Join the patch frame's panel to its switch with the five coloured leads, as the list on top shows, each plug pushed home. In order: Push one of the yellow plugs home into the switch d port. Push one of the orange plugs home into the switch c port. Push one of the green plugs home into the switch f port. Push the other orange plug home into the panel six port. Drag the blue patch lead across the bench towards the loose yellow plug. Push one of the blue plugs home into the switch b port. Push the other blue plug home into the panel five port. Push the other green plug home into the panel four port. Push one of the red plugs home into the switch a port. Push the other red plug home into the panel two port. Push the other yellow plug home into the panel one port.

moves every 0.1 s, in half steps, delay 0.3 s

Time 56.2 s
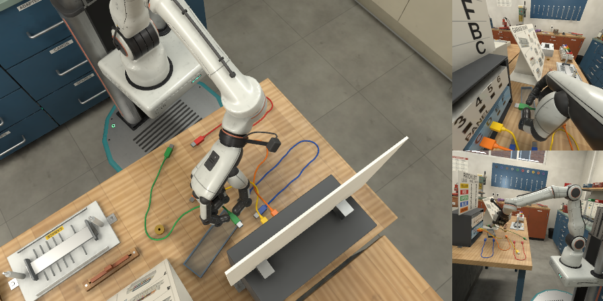C566 R493720303525587456413500451001t526551654i526581657m509564589r486561579l469560572e439636425

Rt501512495i503487493m500500499r499501499
R497500500t501507497i502491495r499501498l500500499
Rr500501499
Rt500507497l501500500
Rm500500501r500500501
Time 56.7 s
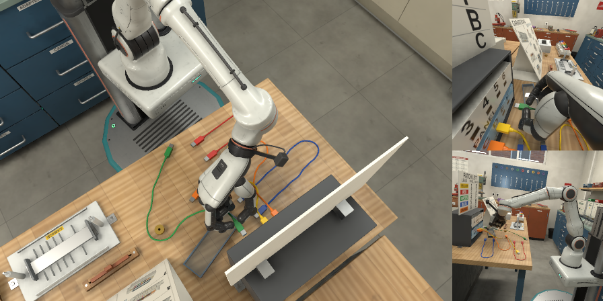C566 R495723301524587456412500452001t527551654i526581657m509564588r485562579l468560572e441637422

hold
R499496502
hold
hold
R496498502
hold
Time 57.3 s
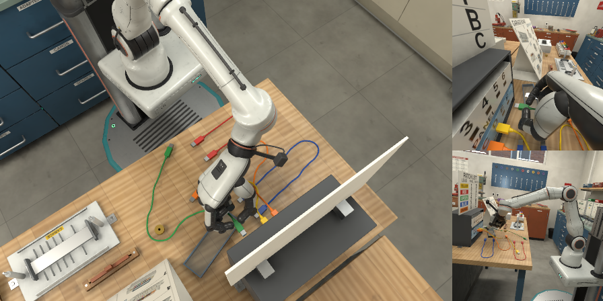C566 R495723301524587456412500452001t527550654i526581657m509564589r486562579l469560572e441637422

hold
R500498500
R500498497500502500500
R501498496498502499500
R501496493
R502496491498502496500
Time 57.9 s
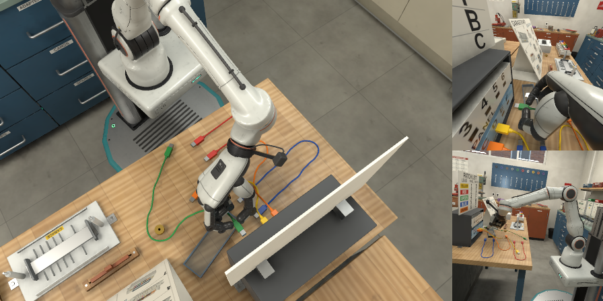C566 R495723301524587456412500453001t527550654i526581657m509564589r486562579l469560572e441637422

R503496490
R503498490498502499500
R503498490
R504498493
R504496493
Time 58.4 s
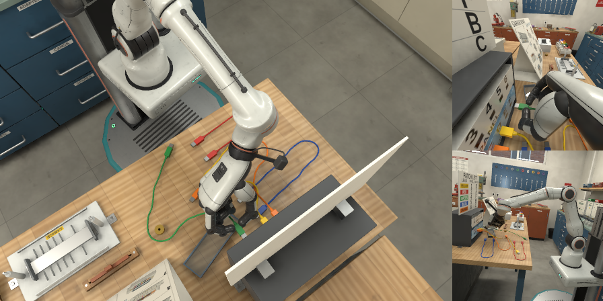C566 R496723298525586455411501454001t527550654i526581657m509564589r486562579l469560572e443638420

R504498493
R504500493
R504498495
R505496494t501508497l500500501
R504498493t501510496i502489494
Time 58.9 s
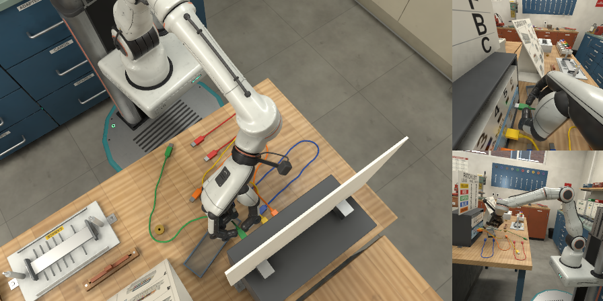C566 R497723295524586454411501454001t527550654i526581657m509564589r486562579l469560572e444639418

R502498494t502512495i502487493
Rt502514494i503485491
Rt503516493i504483490
Rt503518492i504482489
Ri502481489
